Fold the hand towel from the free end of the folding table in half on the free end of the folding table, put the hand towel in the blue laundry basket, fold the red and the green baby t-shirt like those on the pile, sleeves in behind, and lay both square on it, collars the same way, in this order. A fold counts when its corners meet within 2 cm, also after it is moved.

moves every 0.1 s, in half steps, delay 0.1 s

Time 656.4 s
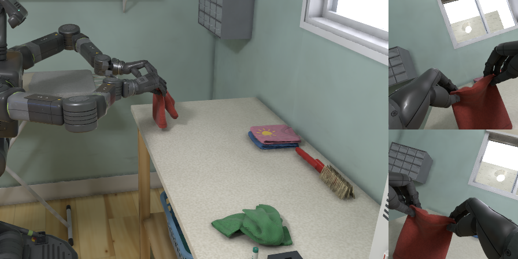C523 R470649684548565558569431520003t515537626i522557626m504553627r487547622l472549610e419630572 L462649712572566477431569480002t515465626i522447626m503448626r487453622l472451609e361622779

R514468503499500501500 L513470504497500503500e500478494
R513468504499500504500 L513470504e501478493
R510468504 L513468504500500503500e504480493
R506482503 L507482501e503490494
Le503498497
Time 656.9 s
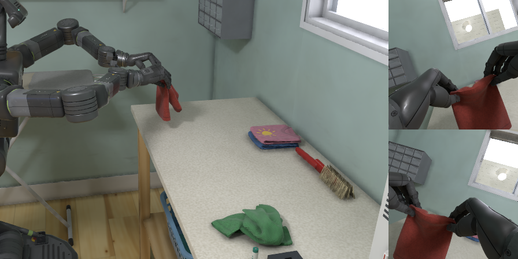C523 R474641685546567558571433521003t515537626i522557626m504553627r487547622l472549610e418623574 L466641713570568477429567479002t515465626i522447626m503448626r487453622l472451609e361616777

hold
hold
hold
hold
hold
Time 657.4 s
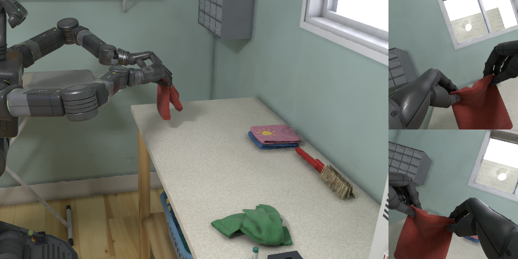C523 R474641685546567558571433521003t515537626i522557626m504553627r487547622l472549610e418623574 L466641713570568477429567479002t515465626i522447626m503448626r487453622l472451609e361616777

hold
hold
hold
hold
hold
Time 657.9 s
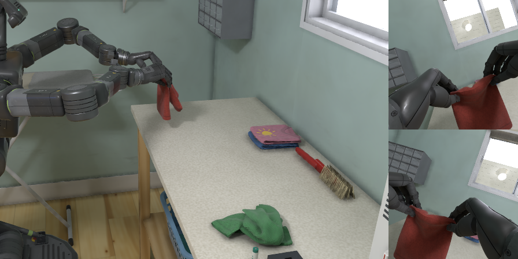C523 R474641685546567558571433521003t515537626i522557626m504553627r487547622l472549610e418623574 L466641713570568477429567479002t515465626i522447626m503448626r487453622l472451609e361616777

hold
hold
hold
hold
hold
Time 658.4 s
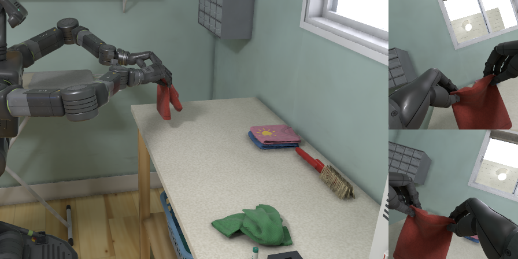C523 R474641685546567558571433521003t515537626i522557626m504553627r487547622l472549610e418623574 L466641713570568477429567479002t515465626i522447626m503448626r487453622l472451609e361616777

hold
hold
hold
B501500500
B505496500
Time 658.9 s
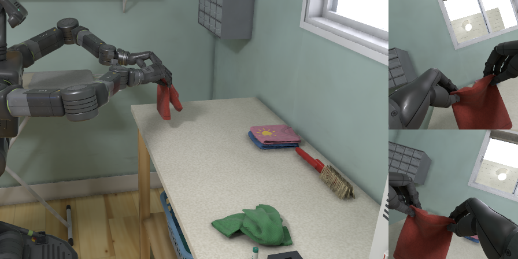C523 R474641685546567558571433521003t515537626i522557626m504553627r487547622l472549610e418623574 L466641713570568477429567479002t515465626i522447626m503448626r487453622l472451609e361616777

B513489499
B522482498
B530476497
B536470496
B542465496
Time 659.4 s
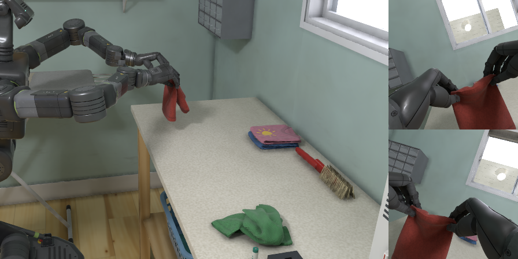C523 R484641680547567557571433521003t515537626i522557626m504553627r487547622l472549610e428623569 L476641708570567476429567480002t515465626i522447626m503448626r487453622l472451609e373616772

B546461496
B549459496
B550459495
B550459495
B548460495
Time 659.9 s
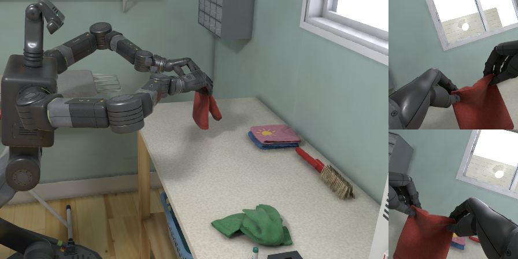C523 R515641664548567557572433520003t515537626i522557626m504553627r487547622l472549610e457623554 L508641691569568475428567481002t515465626i522447626m503448626r487453622l472451609e405616758

B545462496
B541466496
B535471497
B527478498
B520484498
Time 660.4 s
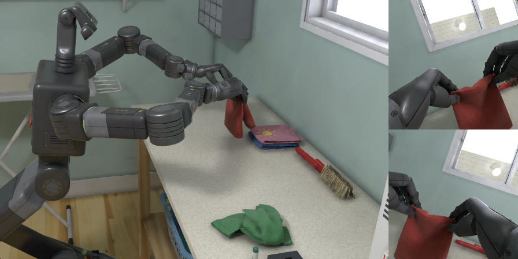C523 R546641646548567556572433518003t515537626i522557626m504553627r487547622l472549610e487623537 L539641674569568474428567482002t515465626i522447626m503448626r487453622l472451609e438616742

B512490499
hold
hold
B500500500
hold
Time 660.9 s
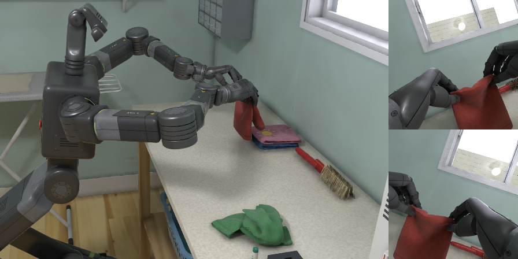C523 R550641644549567556572433518003t515537626i522557626m504553627r487547622l472549610e490623536 L543641672569568474428567482002t515465626i522447626m503448626r487453622l472451609e441616740

hold
L501500499
hold
hold
hold
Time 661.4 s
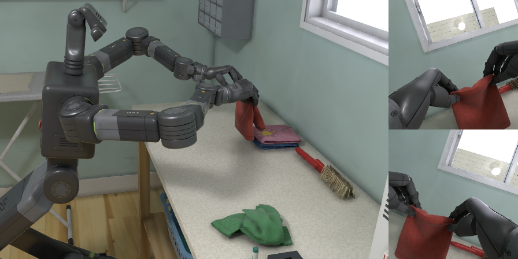C523 R551641644549567556572433518003t515537626i522557626m504553627r487547622l472549610e491623536 L544641672569568474428567482002t515465626i522447626m503448626r487453622l472451609e442616740

hold
hold
hold
hold
hold
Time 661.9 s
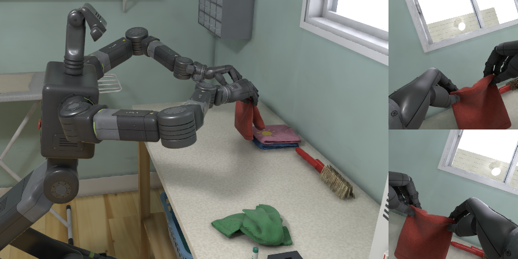C523 R551641644549567556572433518003t515537626i522557626m504553627r487547622l472549610e491623536 L544641672569568474428567482002t515465626i522447626m503448626r487453622l472451609e442616740

hold
hold
hold
hold
hold
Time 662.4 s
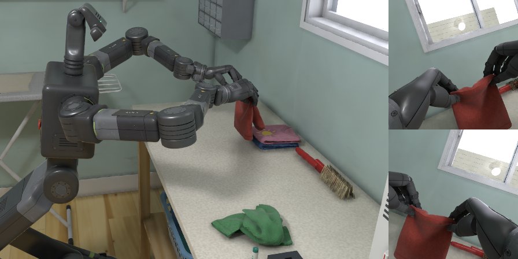C523 R551641644549567556572433518003t515537626i522557626m504553627r487547622l472549610e491623536 L544641672569568474428567482002t515465626i522447626m503448626r487453622l472451609e442616740

hold
hold
hold
hold
hold
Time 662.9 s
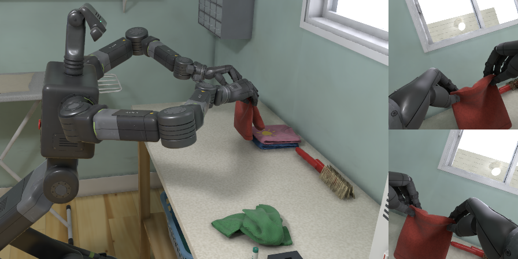C523 R551641644549567556572433518003t515537626i522557626m504553627r487547622l472549610e491623536 L544641672569568474428567482002t515465626i522447626m503448626r487453622l472451609e442616740

hold
hold
R499496501 L500498500
R510496507 L511496506
R523496511 L524496512
R530498515 L530496518
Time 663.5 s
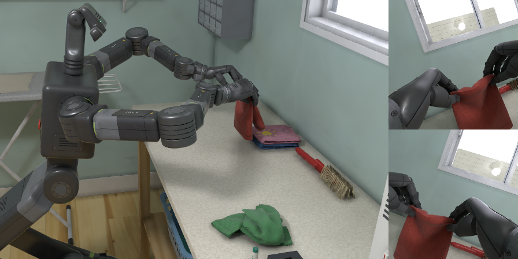C523 R552641645549567556572433518003t515537626i522557626m504553627r487547622l472549610e491623537 L545641673569568474428567482002t515465626i522447626m503448626r487453622l472451609e442616740

R531496517 L530496518
R530494515500502500500 L530494515
R528494514 L530494515e510496490
R530494515 L530496515
R530496515e509492528 L530494518499502499500
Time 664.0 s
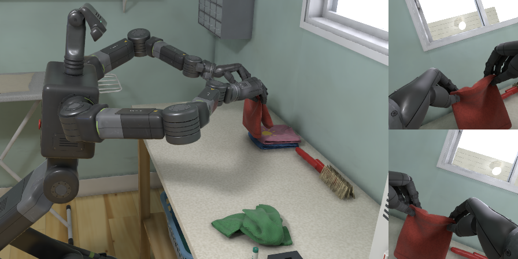C523 R561640649549568555572433518003t515537626i522557626m504553627r487547622l472549610e494623544 L554640677569568474428567482002t515465626i522447626m503448626r487453622l472451609e445616738

R530494515 L530496518
R531494514 L531496517
R533496512500502500500 L531496511
R534498508 L534496508
R535498507 L535496507
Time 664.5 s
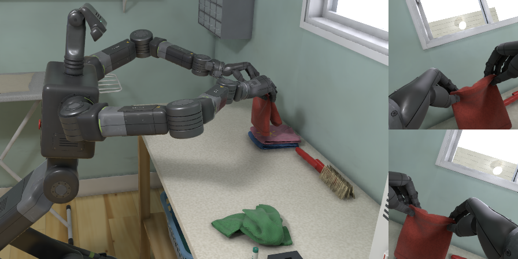C523 R570640653549568555572433518003t515537626i522557626m504553627r487547622l472549610e496622551 L563640682569567473428567483002t515465626i522447626m503448626r487453622l472451609e448617735

R535498507500500500500 L537498508500500503500
R535498507499500501500 L535498510e520492474
R535498507 L534496508e521494473
R535496507 L535496507e521500473
R534496508501500501500 L537498508e524502470
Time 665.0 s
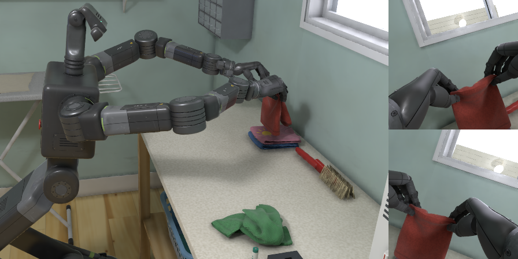C523 R580640655548568555573434518003t515537626i522557626m504553627r487547622l472549610e497622558 L573640684568568473427566483002t515465626i522447626m503448626r487453622l472451609e453616729

R535496507 L537498508
R537496508 L534496508499500501500
R535500507499500501500 L534498508
R535500507e499484550 L534498508
R535496507e499484555 L537498508501498501500
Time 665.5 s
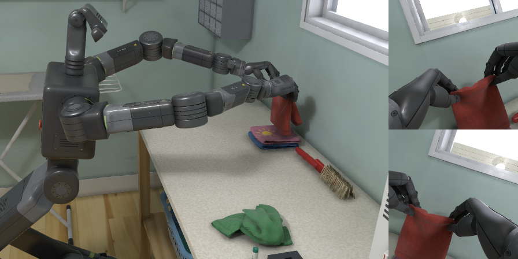C523 R590641658547569555574435518003t515537626i522556626m504553627r487547622l472549610e498620568 L583640686567569472426565482002t515465626i522447626m503448626r487453622l472451609e459616721

R534496508500502500500e498492557 L534498508
R526498505 L526498505
R517500503 L516500504500500500500
R513502501500500500500 L513500504
R511502503 L513500501
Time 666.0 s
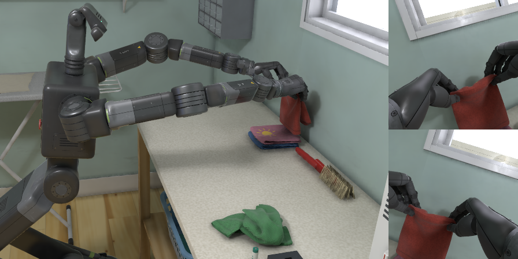C523 R597641659547569554574436518003t515537626i522556626m504553627r487547622l472549610e497619576 L590641688567569473426564482002t515465626i522447626m503448626r487453622l472451609e463615713

R511504503 L511502503
R511502503 L511502503
R511502500500502500500 L513502504
R510496501 L511500503
R501498501
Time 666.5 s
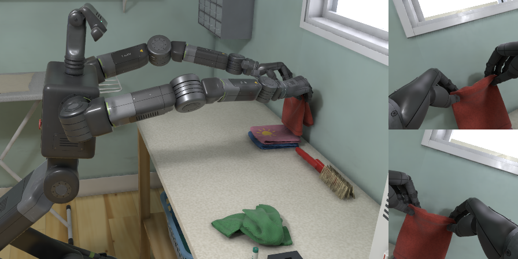C523 R602642660547569554575436518003t515537626i522556626m504553627r487547622l472549610e495616589 L595642689567569472426564482002t515465626i522447626m503448626r487453622l472451609e467617703

hold
hold
hold
hold
hold
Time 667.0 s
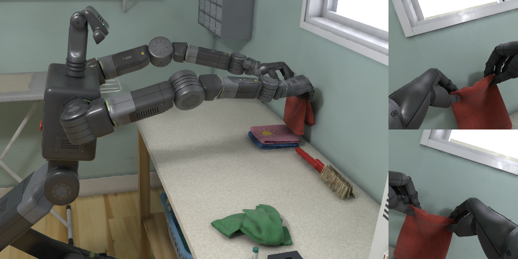C523 R602641661547569554574436517003t515537626i522556626m504553627r487547622l472549610e495616590 L595641689567569473426564482002t515465626i522447626m503448626r487453622l472451609e467617703

hold
L493502499
L491500497
hold
hold
